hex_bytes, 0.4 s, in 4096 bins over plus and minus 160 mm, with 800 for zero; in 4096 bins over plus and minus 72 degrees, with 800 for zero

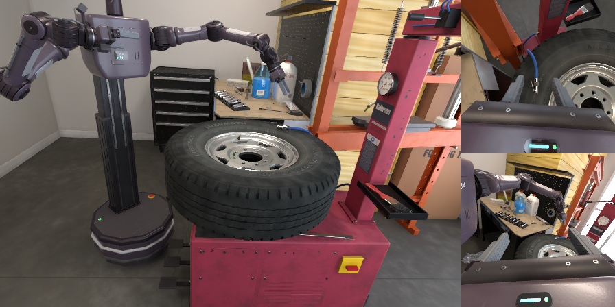R -382 56 1050, 67 7 74, 71 -34 -62, 110. L 311 266 1360, 53 82 -22, -37 0 -93, 52. Camera 1398, 3 43 90, 100 -6 0

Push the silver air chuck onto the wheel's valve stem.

60D7508228008008000006C98069B880080080086A
